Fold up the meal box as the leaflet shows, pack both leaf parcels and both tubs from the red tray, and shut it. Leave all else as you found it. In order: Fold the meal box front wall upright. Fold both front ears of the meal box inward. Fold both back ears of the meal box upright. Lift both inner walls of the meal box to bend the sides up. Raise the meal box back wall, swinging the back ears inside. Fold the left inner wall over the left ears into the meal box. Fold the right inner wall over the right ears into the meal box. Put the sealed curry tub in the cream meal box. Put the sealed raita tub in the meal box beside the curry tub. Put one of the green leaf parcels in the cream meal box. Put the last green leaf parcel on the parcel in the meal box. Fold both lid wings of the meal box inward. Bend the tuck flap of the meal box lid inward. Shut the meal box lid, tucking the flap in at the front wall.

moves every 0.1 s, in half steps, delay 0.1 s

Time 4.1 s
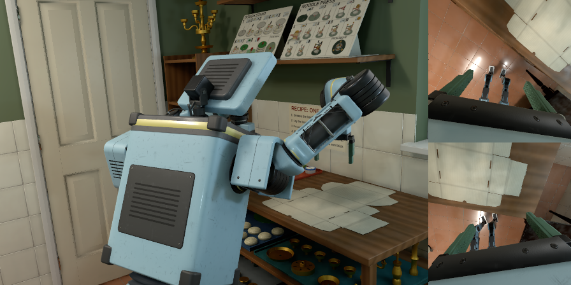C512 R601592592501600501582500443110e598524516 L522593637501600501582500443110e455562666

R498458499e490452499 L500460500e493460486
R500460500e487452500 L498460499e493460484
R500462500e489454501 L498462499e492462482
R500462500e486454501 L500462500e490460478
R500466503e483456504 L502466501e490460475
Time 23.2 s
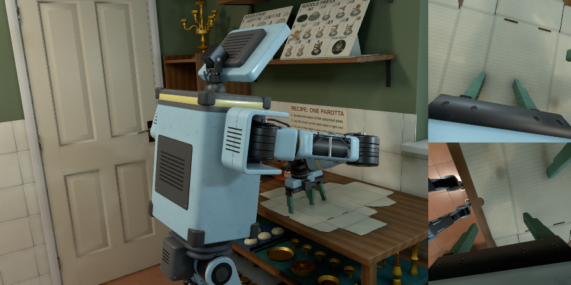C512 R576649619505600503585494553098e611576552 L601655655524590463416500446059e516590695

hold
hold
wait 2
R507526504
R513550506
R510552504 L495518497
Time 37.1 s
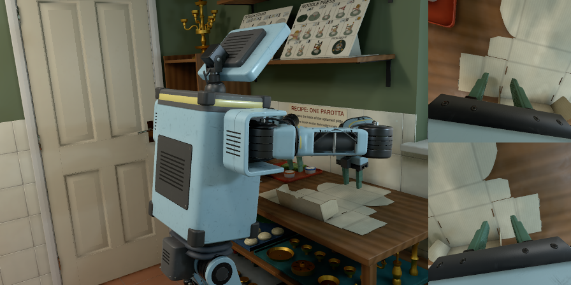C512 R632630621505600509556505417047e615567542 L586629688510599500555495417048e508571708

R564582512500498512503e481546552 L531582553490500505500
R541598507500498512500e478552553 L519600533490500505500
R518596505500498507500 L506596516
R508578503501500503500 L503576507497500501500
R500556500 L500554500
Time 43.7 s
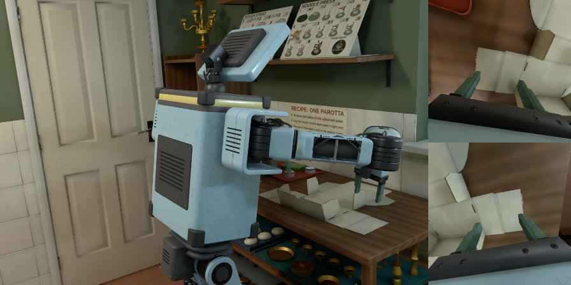C512 R634638599493599511556513418079e614572520 L566638696508599490556487418080e486576715

R503586476e495528497 L479586510
R501568491 L492566505
R501550498 L497550501
R498538499 L498538499
R500520500 L500520500
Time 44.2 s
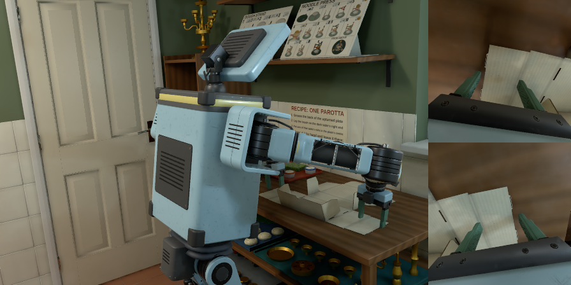C512 R635657594495600508556510418079e613579520 L562656698505600492556490418080e486582714

hold
L500514500
L500514500
R499508502 L501512498
R494504506 L504508493
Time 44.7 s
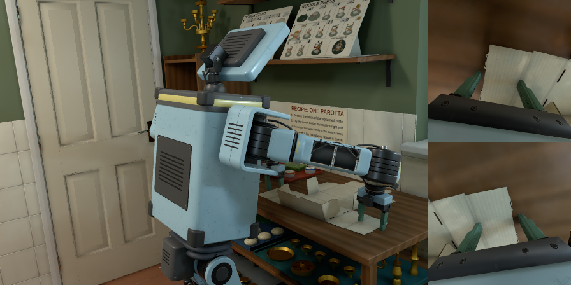C512 R635657594495600508556509418079e613579521 L562656698505600493557492418079e487582714

R487500513 L511504486
R484500518 L515504481
R484498521 L518502476
R491488514 L513492480
R495476508 L511480483e501488503
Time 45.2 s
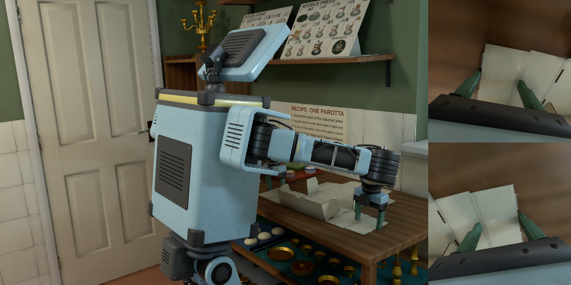C512 R632657596495600507556508418080e613579522 L563657696504600494557493418081e488583713

R493466512505500503500 L512468484494500494500e498482506
R489464517507498504500 L512464481493500493500
R485468519508498505500 L513466480490502494500
R484468521510498506500 L514468478488502493500
R484470521511500509500 L515470476488502493500
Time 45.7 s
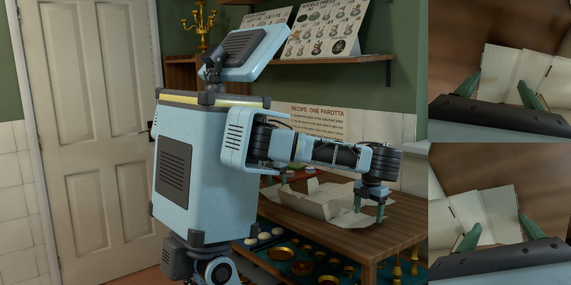C512 R632649597494599509556511418081e614576520 L564649695506599491557489418081e487579715

R483472523511500509500 L516470475488502493500
R483474523514498509500 L516472475486500491500
R484476521514498509500e500490496 L515474476486500491500
R493476512512500507500e501490491 L509476486488500493500
R501480498507500507500 L501480498490502494500
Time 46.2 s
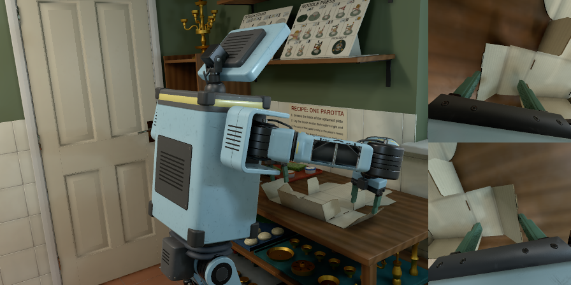C512 R629641601489598517556520419079e614573519 L567641691511598484556480419080e486577715

R515500481 L488500516
R521520471503500502500 L480518528496500495500
R520538468 L478536531
R518542476502500501500 L481542526
R516548479 L484550521
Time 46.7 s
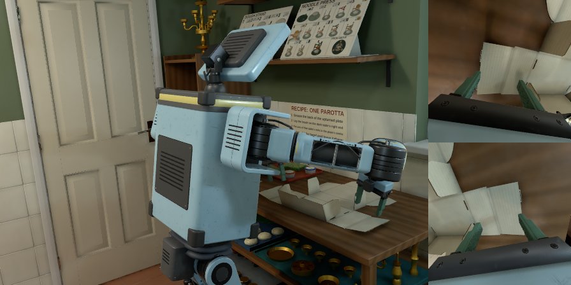C512 R633645595486597520555524420079e613576514 L563644696514597480555475420080e480579716

R510550485 L489550514
R505532492 L496532507
hold
R500500500 L500500500
hold
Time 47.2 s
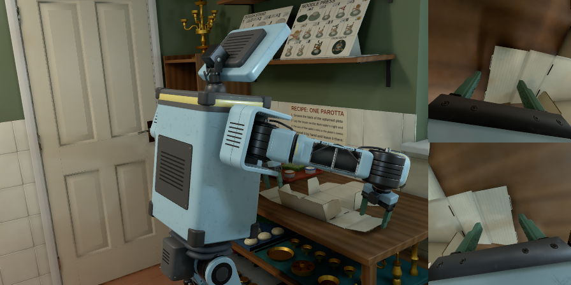C512 R635653593486597520555524420079e612578514 L561652699514597480555475420080e479582716

hold
hold
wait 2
L502500501
hold
L500500500
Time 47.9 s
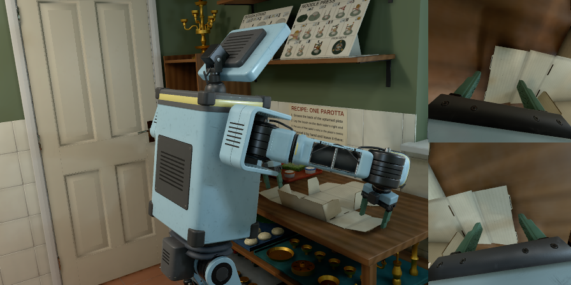C512 R635653593486597520555524420079e612579514 L561652699514597480555475420080e479582716

hold
R496504507 L505504492
R488510519 L513510475e519502496
R487504520502500501493 L517502470497500501492
R491482514507500504500 L512480481493500496500
R490464515510500506491 L510464485490500494492
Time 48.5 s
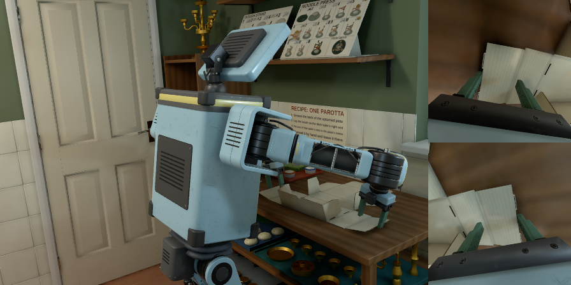C512 R634652595485597521554526420073e612579515 L563652696515597479555474421073e481582715

R485464519512500507500 L512464481488502493500
R480472528514498509491 L517470473486502491491
R485478524512500507500e501494498 L519476474488500493500
R483478527512500507492 L520480472489500491492
R479484529512500507500 L521488466489500491500
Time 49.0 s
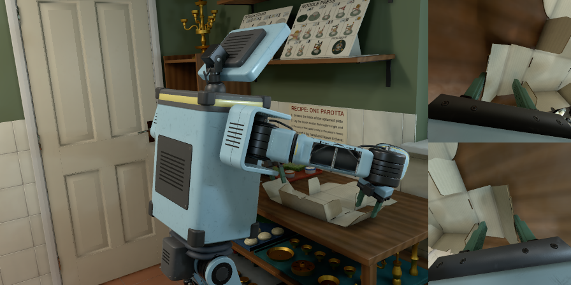C512 R630644600480593530553536423050e612577514 L567643690521593470553464423050e481581716

R482500524508500505483 L514502474492500495483
R495516508 L505514492
R506526494502500501482 L496524507498500499482
R511532486 L490532515
R509524486502500501481 L491526514498502499481
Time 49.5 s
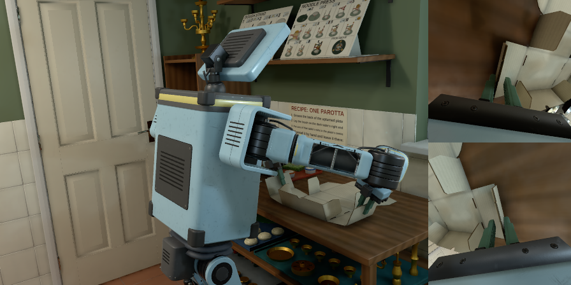C512 R629648601477592533552540425018e611580514 L568648689523591467552459425018e480583715

R505512492 L495514508
L499504502500500500500
hold
R501492498498500499500 L497492501
R500476500497500498500 L500476500503500502500
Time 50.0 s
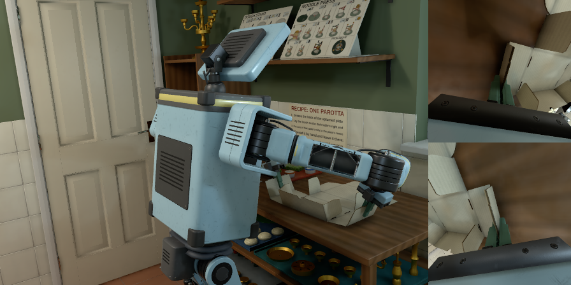C512 R630649600477591534552541425002e611580514 L567649690524591466552458425002e479584715

R498466503493500496500 L504466498508500505500
R496464507488500493500 L507464493514500509500
R493468512485500490500 L507466488515500510500e529474502
R489468517483500489500 L512466484515500510500
R485470519485500490500e510472532 L513470482515500510500
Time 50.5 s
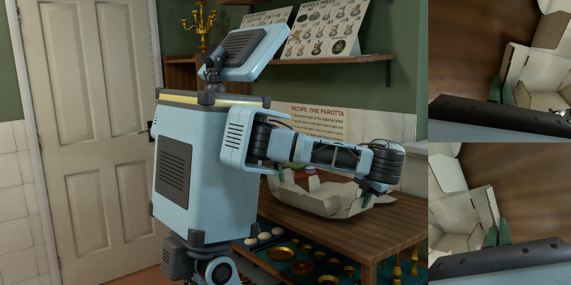C512 R629641602484596524554528421002e613575517 L569640688516596476555471421002e485578715

R484470521485500490500 L514470478515500510500
R483474523485500490500 L515472476515500510500
R483478523485500490500 L516476475515500510500
R482478524485500490500 L519478474514500509500
R481480526485500490500 L520478472514500509500
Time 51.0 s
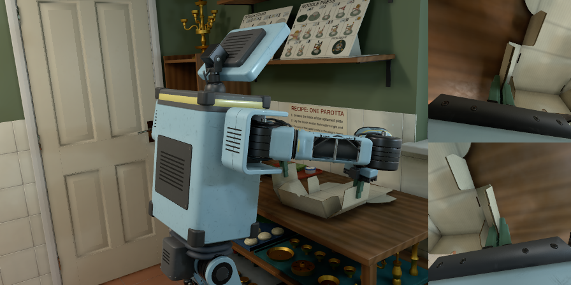C512 R625634608494599510556511418002e615569527 L572633682507599490557488419002e496574712

R480482528484500492500 L520482472515500510500
R480484528485500490500 L520484472515500510500
R480488528486500491500 L520486472515500510500
R480490528486500491500 L520488472515500510500
R485492524488500493520 L516492475512500507520
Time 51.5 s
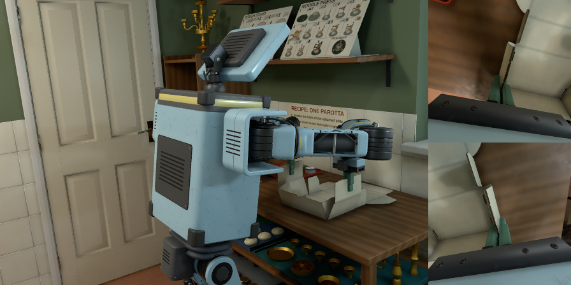C512 R620630615504600496556495418002e615566541 L577629675496600504557506418002e510570706

R493496512
hold
hold
R503494495507498507513 L497496505492500495513
R509486486523498517500 L490486515477500483500
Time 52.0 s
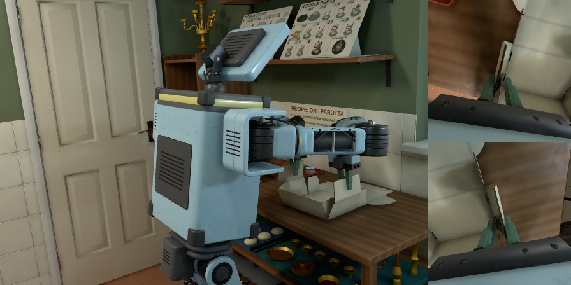C512 R619629616503600495557494418035e615565542 L578628674496600505557506418035e511570705

R518476476529500521514 L486476526469500478514
R526466469529500521500 L482466536471500479500e424496542
R527454472522500514500e502488437 L483454534478500486500
R521442478512500507500e502474463 L487440527
R510446488503500502500 L491448514
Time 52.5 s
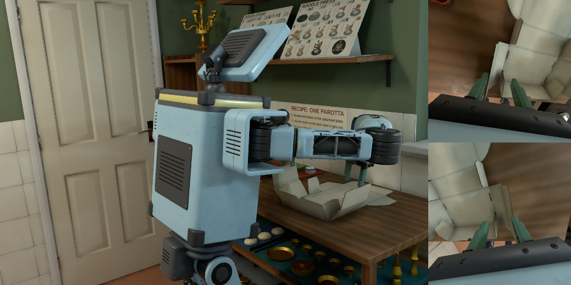C512 R625618610489598516556520419049e616564525 L574618682511598484556480420049e495568714

R503474495 L496474507
hold
hold
hold
R476504530503468495509 L532492506507500497497
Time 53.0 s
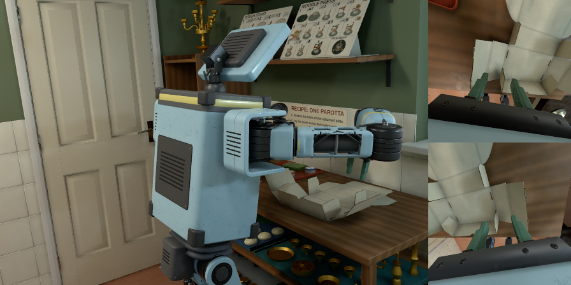C512 R625615609489598516556520419049e616562524 L574614682511598484556481419049e495567714

R451508559509438489517 L565486513512500496500
R441514571512424489500 L579486517514498497500
R444516569512424489509 L581490518515498495500
R444520569510424488500e494508562 L579498517516498494500
R443526568511424486508e491510563 L577506516518498495500
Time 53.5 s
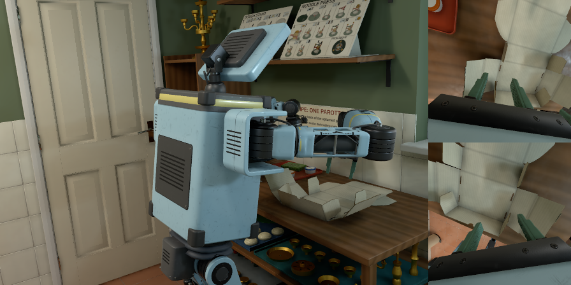C512 R611619626487598518595517472075e615565540 L593612686515599496556488418046e511564706

R448536564513426487500e490518557 L570526516517498496493
R452550557513426487505e487528554 L564546515515500495492
R460564548513426487500e486534545 L546562513516500494500
R468572539513428487500 L531570510516500494500
R480582525510444488500 L517578506512500496500
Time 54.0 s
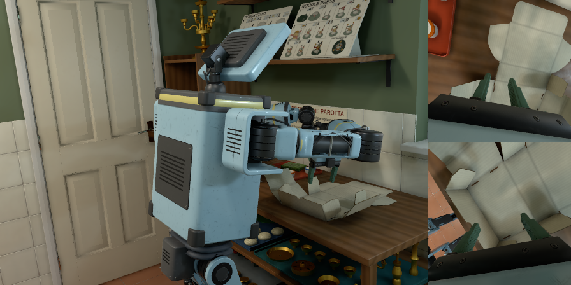C512 R599633641486597520591505541088e612573553 L608624690518598510557498418038e522568697

R488588516507462493500 L509580501509500496500e507532485
R495590508505482496500 L503576502e505530489
R497586505503494499500 L502568501
R499566502 L500552500
R500542500 L500532500
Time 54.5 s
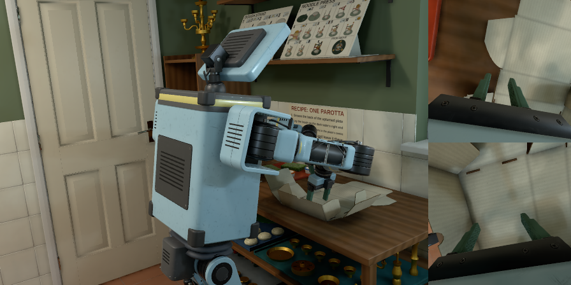C512 R597655643486597520582500557088e607585557 L609643690519597514557500418038e524576693

R500530500 L500524500
R498528499 L498526499
R500526500 L500516500
R500526500498500499500
hold
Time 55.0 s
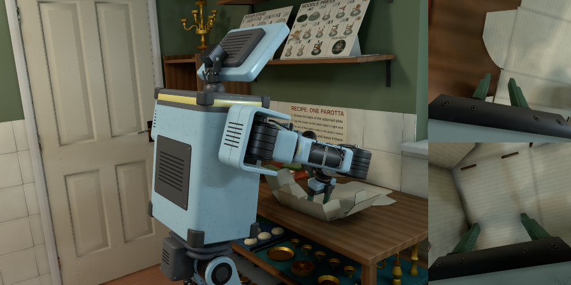C512 R597657643486597521583500556089e606586557 L609647690520597514557500418038e524579692

hold
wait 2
L504498505
L506496506
hold
hold
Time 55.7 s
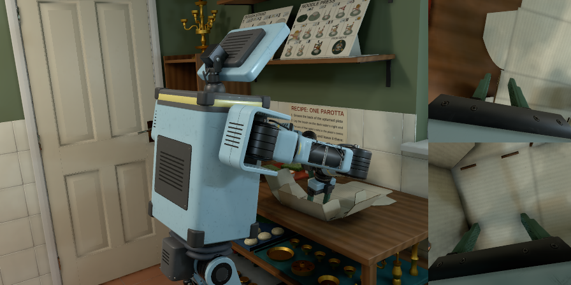C512 R597657643486597520583500556089e607586557 L609647691520597514557500418038e524579692

hold
L503504502500500500478
L505506503500500500462
hold
hold
hold
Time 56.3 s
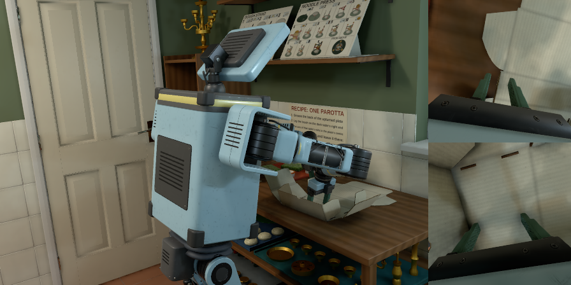C512 R597657643486597520583500556089e607586557 L609648691520597514557500418031e524579692

hold
hold
hold
L500498500
L498494496501500498500
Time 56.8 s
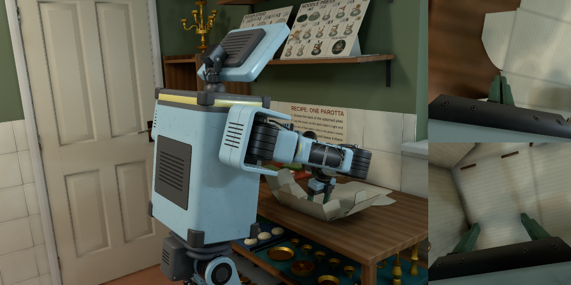C512 R597657643486597520583500557089e607586557 L610648690520597513557500418002e524579692

L489486491503500495500
L481478485504502493500
R501526498 L475474479503502495500
L474474474502502497500
L473476471500502496500e478484524
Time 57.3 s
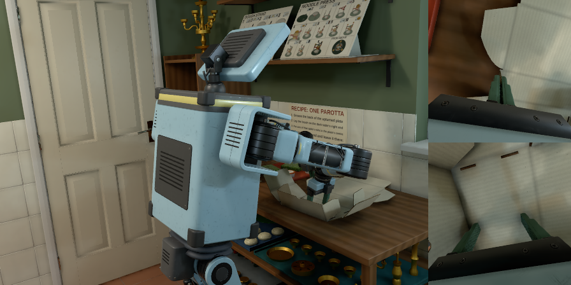C512 R597657643486597520582500558088e607586557 L605645689527594520558501418003e518578698

L473480471500504496500
L473484468500504496500
L469488466502504494500
L470492465500504496500
L469498464499506497500
